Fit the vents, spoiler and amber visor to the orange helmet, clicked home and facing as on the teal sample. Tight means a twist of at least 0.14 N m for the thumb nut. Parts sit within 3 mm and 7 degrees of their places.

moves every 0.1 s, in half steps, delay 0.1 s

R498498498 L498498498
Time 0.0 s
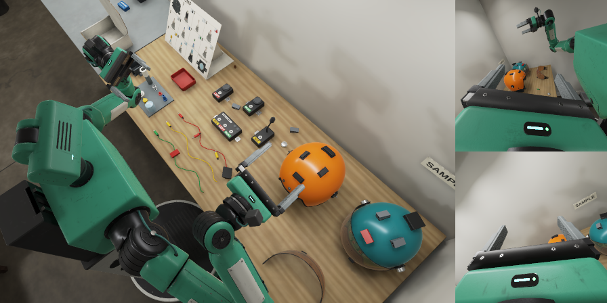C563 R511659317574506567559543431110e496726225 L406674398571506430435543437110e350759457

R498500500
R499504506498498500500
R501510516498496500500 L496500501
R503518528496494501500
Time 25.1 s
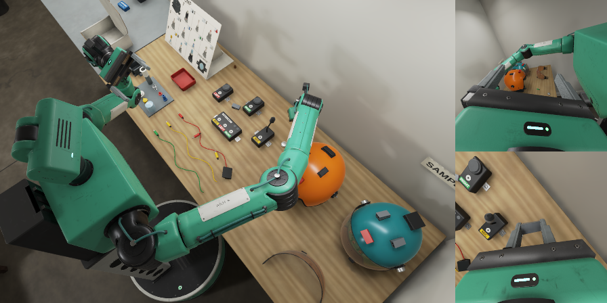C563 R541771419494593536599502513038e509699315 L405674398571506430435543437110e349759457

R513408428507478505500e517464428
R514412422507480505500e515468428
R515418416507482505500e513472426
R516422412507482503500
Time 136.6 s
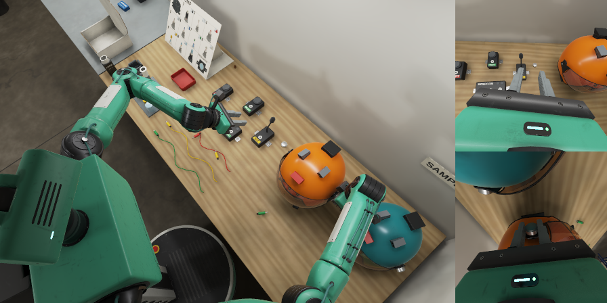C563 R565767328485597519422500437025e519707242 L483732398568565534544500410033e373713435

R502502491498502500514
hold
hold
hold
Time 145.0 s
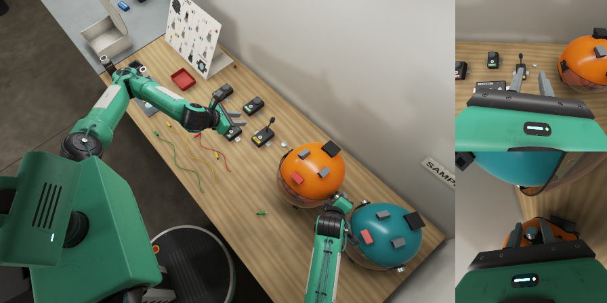C563 R567767328543564564449576459039e512722207 L483732398568565534544500410033e373713435

R497490507545500447500
R499492504545500445500
R500496498541502450483
R499506492527502469500
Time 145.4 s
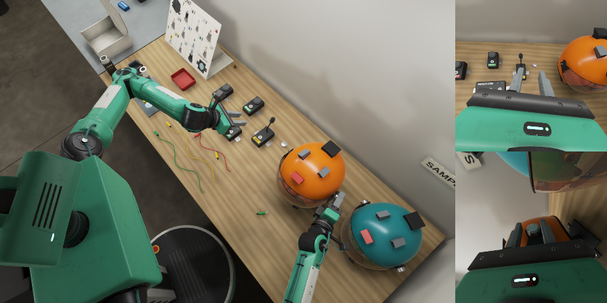C563 R567764330558518579486598488039e491749205 L484732398568565534544500410033e373713435

R500500492
R501500494502502498500
R501500494496502503500
R502500498484502521496
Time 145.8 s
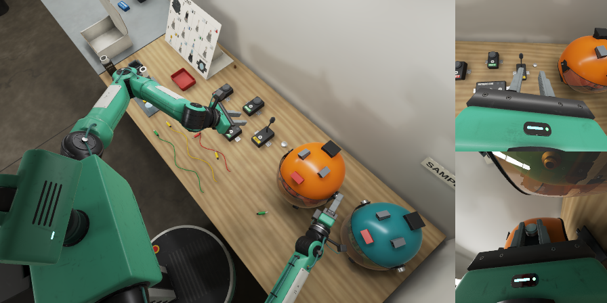C563 R567765330559501580500600499025e478762211 L484732398568565534545500410033e373713435

R501502496467502541500e619386449
R501506496459502550500
R501506494457502553500e619350494
R500508492455502553500
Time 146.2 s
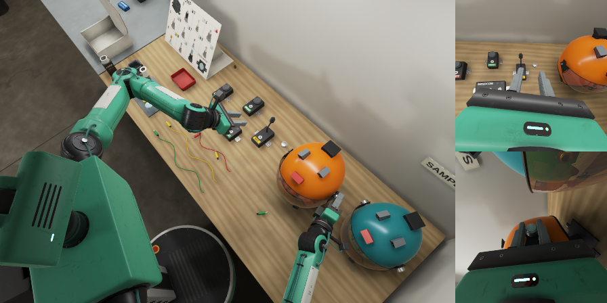C563 R567766330556531577475595479025e498741203 L484732397568565534545500410033e373713435

R502508491451502556500e572392546
R500508490450504558500e545438569
R500508490445504563500e534456595
R498508488441502568500e531452624
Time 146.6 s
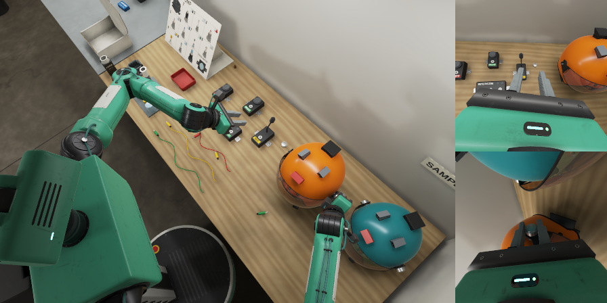C563 R566767329534574558441565452025e514718211 L483732398568565534545500410033e373713435

R498506488445502567500e522452638
R498504490450502558500
R498502490466502537500
R500502492486502515500
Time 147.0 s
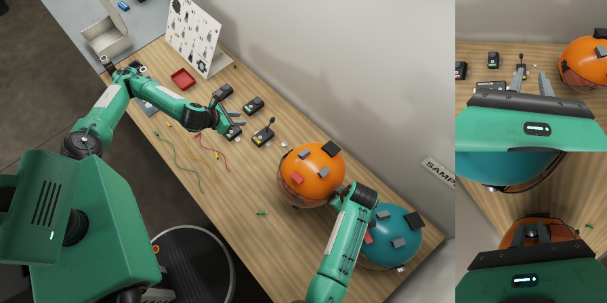C563 R565768329491597524423508437025e519709237 L483732398568565534545500410033e373713435

hold
hold
R500502492498502500514
hold
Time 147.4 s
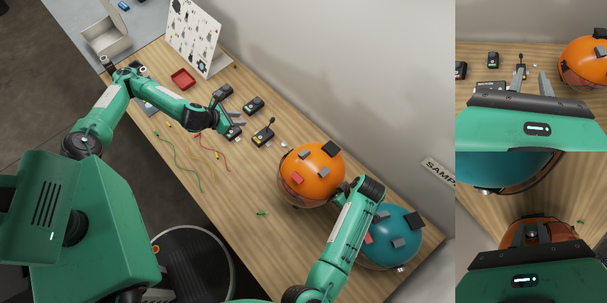C563 R565768328485597519422500437025e518708242 L483732398568565534544500410033e373713435

hold
hold
R498496498502500498500
R502496500515500481500
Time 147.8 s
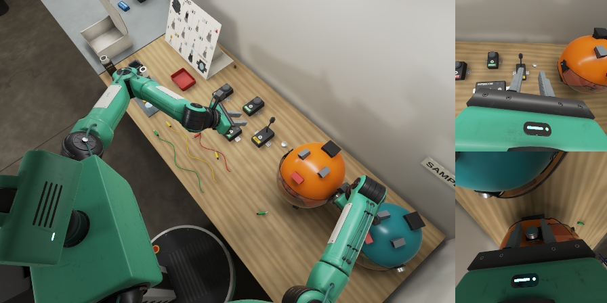C563 R565768328485597518422499438039e518708242 L484732398568565534544500410033e373713435

R507498497533500459500
R507498497548500442500
R506496499557500432500
R502494502556498431500
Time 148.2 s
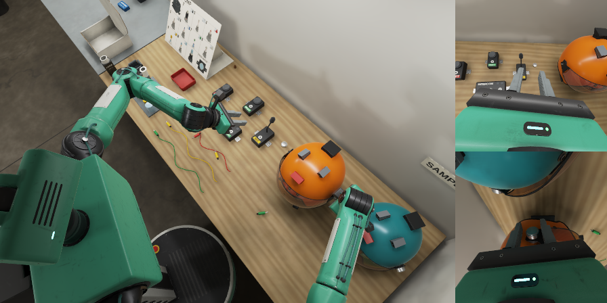C563 R567768328510592537426532441039e518713224 L484732398568565534544500410033e373713435

R501492504555498433500
R501490506551498438500
R498492509549498444500
R497492507547498445500
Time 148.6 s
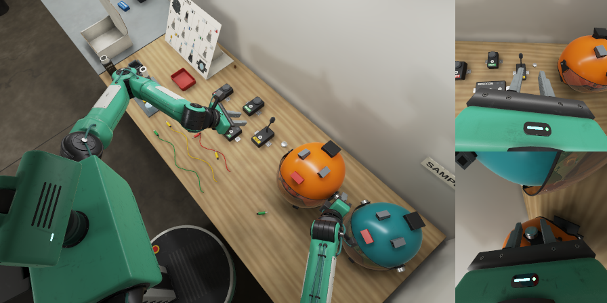C563 R568767329547557568455581463039e509726205 L483732398568565534544500410033e373713435

R497490505549500444500
R498492500547500445483
R499504492530502462500
R500508490513504483500
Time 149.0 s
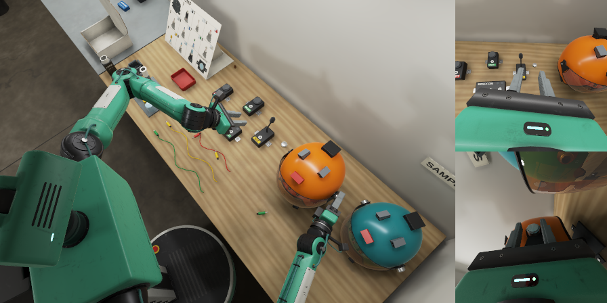C563 R567764330559509580493600494035e485756208 L484732398568565534545500410033e373713435

hold
R503502493500502502500
R502500498485502519495
R502504498469502538500e620390445
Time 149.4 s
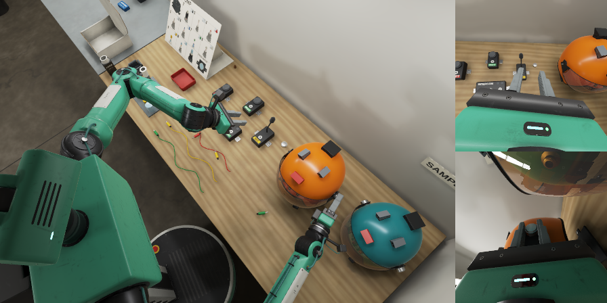C563 R567765330560501580500600499025e477762212 L483732398568565534544500410033e373713435

R503506495459500550500e639356458
R501508494457500553500
R501508494455502553500
R502510491451504556500e579380542
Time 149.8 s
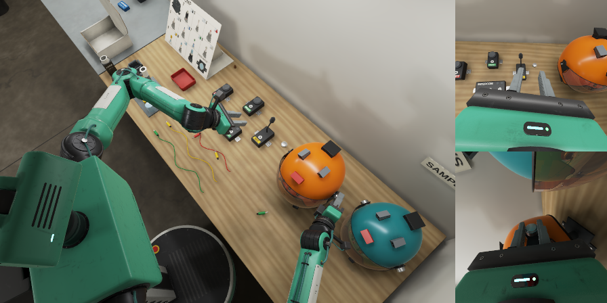C563 R567766330553541575468591473025e503735203 L484732398568565534545500410033e373713435

R502510489450504558500
R500510490446502561500
R500510488443502566500
R498508488443502566500
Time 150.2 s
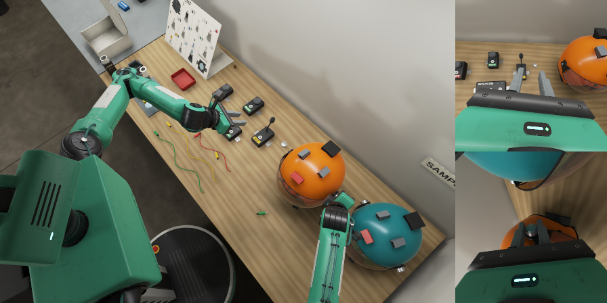C563 R566767329526581552435555447025e516714215 L483732398568565534545500410033e373713435

R498506488446502561500
R498504490463502541500
R500502492483502517500
R502502491494502503500
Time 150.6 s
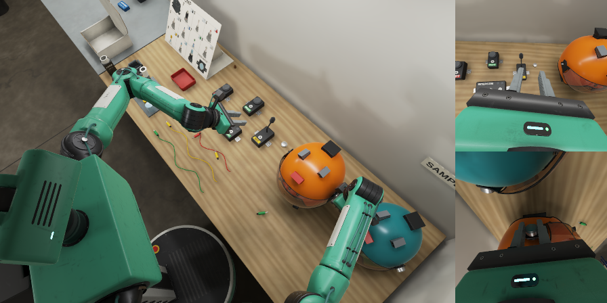C563 R565768329486597520423502437025e519706241 L483732398568565534545500410033e373713435

hold
R502502491498502500514
hold
hold
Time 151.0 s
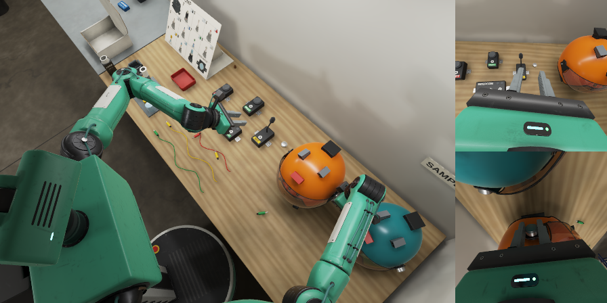C563 R565768328485597519422500437029e519706242 L483732398568565534544500410033e373713435

hold
hold
R500498498511500484500
R506500497530500462500
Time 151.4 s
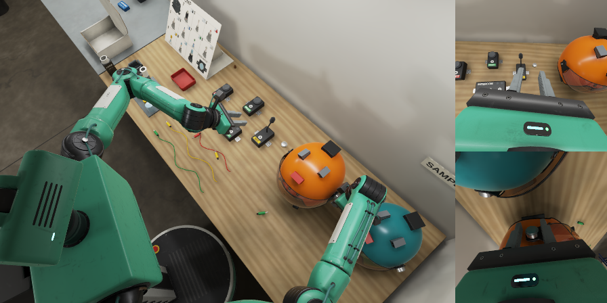C563 R565768328485597518422500437039e519706242 L484732398568565534544500410033e373713435

R509498494545500445500
R507496497555500435500
R502494502557498432500e473544389
R501492506553498437500
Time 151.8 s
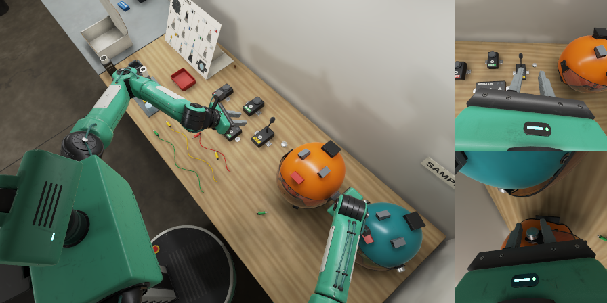C563 R567768328520587545430545444039e518712219 L484732398568565534544500410033e373713435

R499490506550498442500
R497494507547500445500
R497494505545500447500
R499492504543500449500
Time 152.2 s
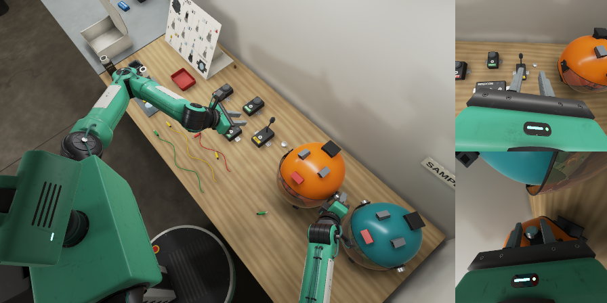C563 R567767329550550571461586468039e508727203 L484732398568565534544500410033e373713435

R500492502543500447500
R499498496538502452483
R500508490523504471500
hold
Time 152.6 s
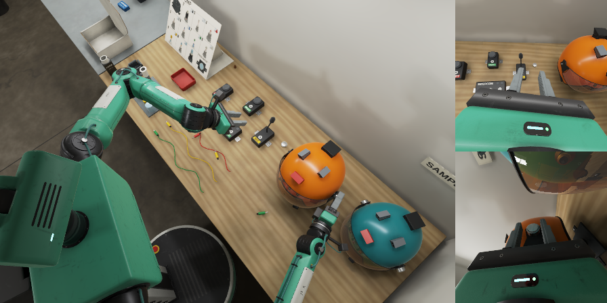C563 R567764330559506581496600495037e483758209 L484732398568565534545500410033e373713435

hold
R503500495497502507500
R504500499480502524496e579436463
R504504497465502543500e627380450
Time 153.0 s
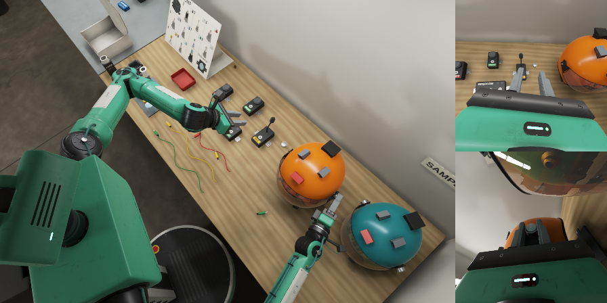C563 R567765330560502580499600499025e478761211 L483732398568565534544500410033e373713435

R504506497457502553500e635354469
R503508495455502553500
R503510493455502555500
R503510493452504558500e573390552
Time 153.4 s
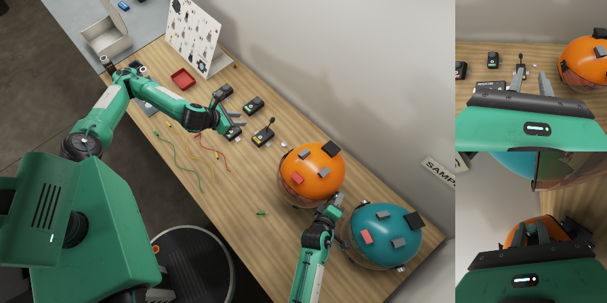C563 R566766330552544573465589471025e504733203 L484732398568565534545500410033e373713435

R502510491446504561500
R500512490443502566500
R500510490442502570500
R498508490445502565500
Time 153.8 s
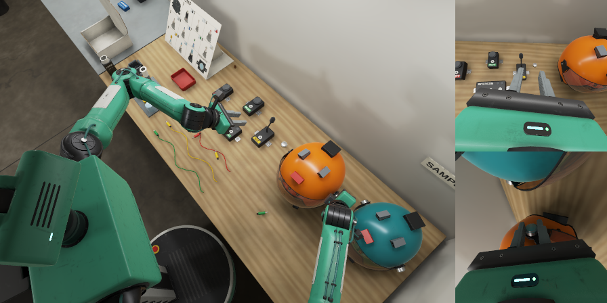C563 R566767329522585549433549445025e517713217 L483732398568565534545500410033e373713435

R498506490453502554500
R499504492471502532500
R500504492488502510500
hold
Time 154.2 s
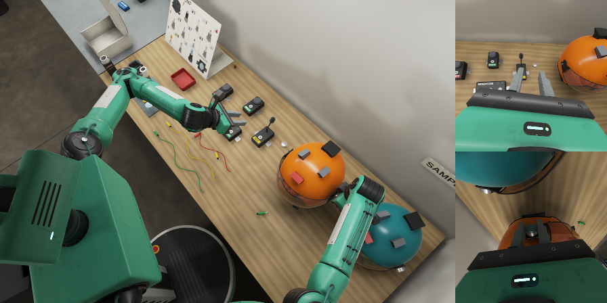C563 R565767328485597519423501437025e519706242 L483732398568565534544500410033e373713435

hold
R502504491498502500514
hold
hold
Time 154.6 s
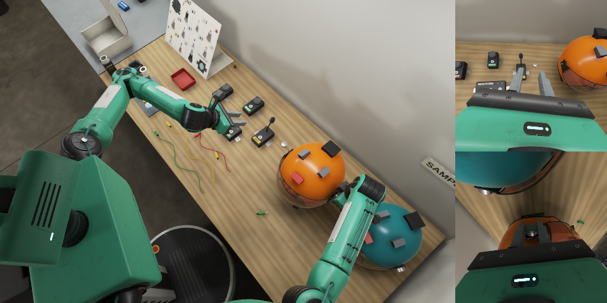C563 R565768328485597519422500437032e519706242 L483732398568565534544500410033e373713435

hold
R496496499503500495500
R502496498516500479500
R507498497531500460500
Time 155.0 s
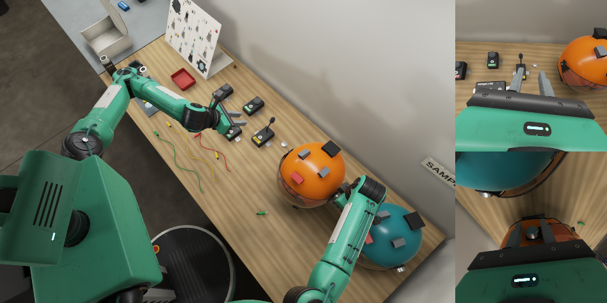C563 R565768328486597519422501438039e519707241 L484732398568565534544500410033e373713435

R506496497545500447500
R502494502550498440500
R501494504548498442500e476540405
R497494507542498452483
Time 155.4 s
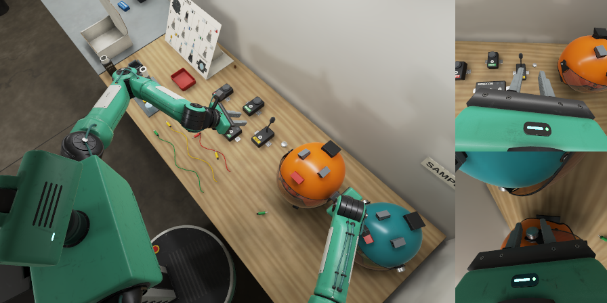C563 R567768328520587545431545444039e517713218 L484732398568565534544500410033e373713435

R497496505527500471500
hold
hold
R496500499496498503500
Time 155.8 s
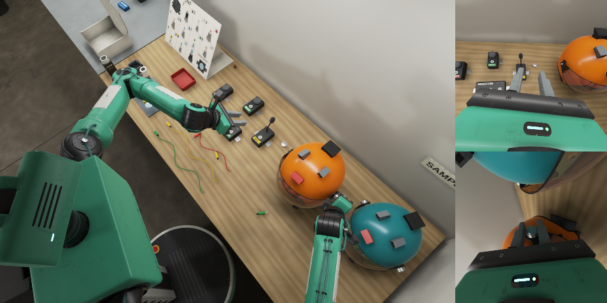C563 R567767329539569561445571456025e513719208 L484732398568565534544500410033e373713435

R496502499487500517496
R495502497477500529500
R496502499482500522500
hold
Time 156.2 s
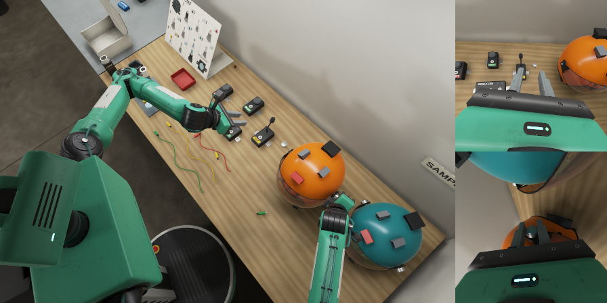C563 R567767329531577555438561450025e516715212 L484732398568565534545500410033e373713435

R498500498498500502500
hold
hold
R496502499486500515500
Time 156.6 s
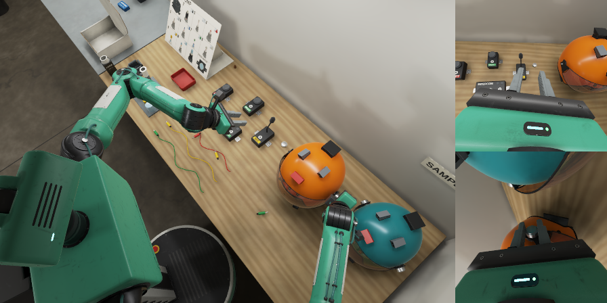C563 R567767329528580553436556448025e516714214 L484732398568565534544500410033e373713435

R495502497473500531500
R495504497465500543500
R495502497462502546500
R495502497463502543500
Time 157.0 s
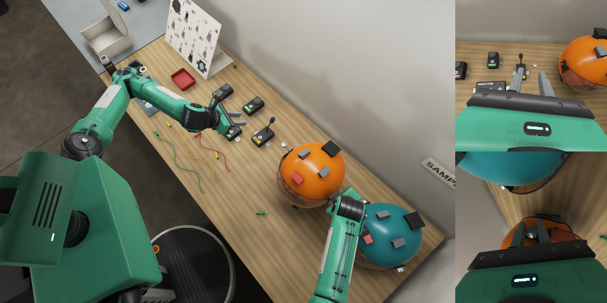C563 R566768328511591540427534441025e519710223 L484732398568565534545500410033e373713435

R495500497468502536500
R495500497482500522500e499482569
R496498499494500509505
R498498498
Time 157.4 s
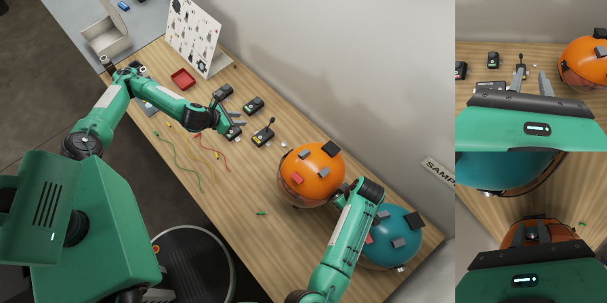C563 R565768328487597520422502437026e519706240 L484732398568565534544500410033e373713435

hold
hold
hold
R498498498498500500513
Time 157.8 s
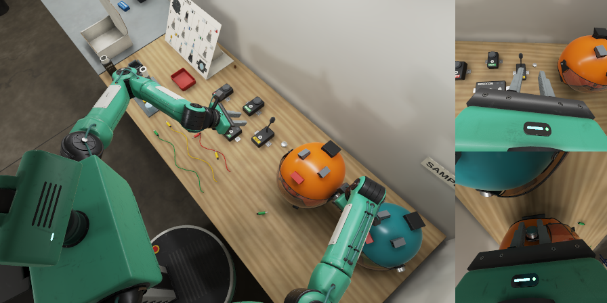C563 R565768328486597520422501437026e519705241 L483732398568565534544500410033e373713435

hold
hold
hold
R500498498508500490500
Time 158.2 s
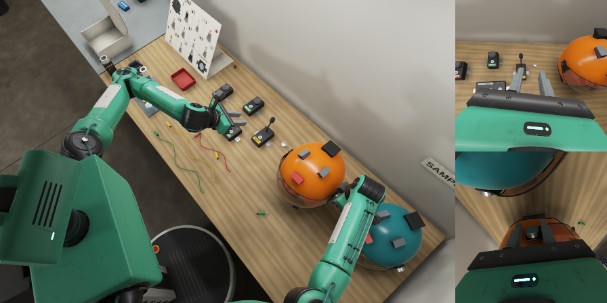C563 R565768328486597519422501437039e519705242 L484732398568565534545500410033e373713435

R502498500525500471500
R504498499540500452500
R504496501548500442500
R501494504548500442500
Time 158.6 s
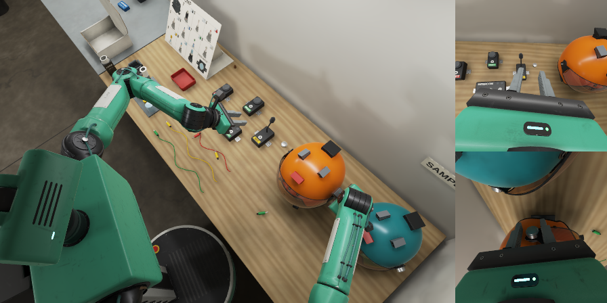C563 R566768328510592538426532441039e519708228 L484732398568565534544500410033e373713435

R499494504547500445500
R497494505535498459484
hold
hold
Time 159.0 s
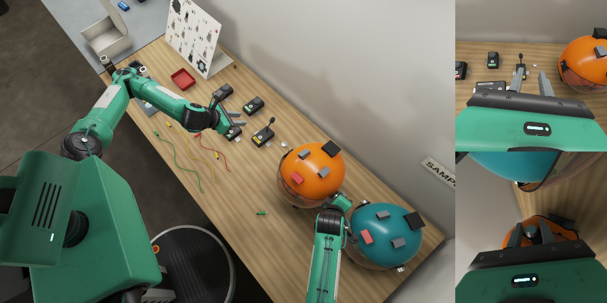C563 R566767329538569561445570455027e514717210 L483732398568565534544500410033e373713435

R498500498500500500494
hold
hold
R498502498490500512500
R497502496482500522500
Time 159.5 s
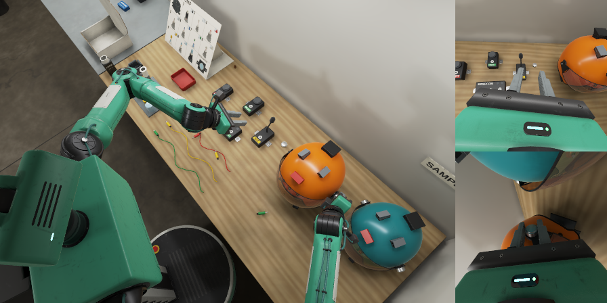C563 R566767329538569561445570455026e514717209 L484732398568565534544500410033e373713435

R497502496477502529500
R495502497477502527500e519470545
R495500497485500517500
hold
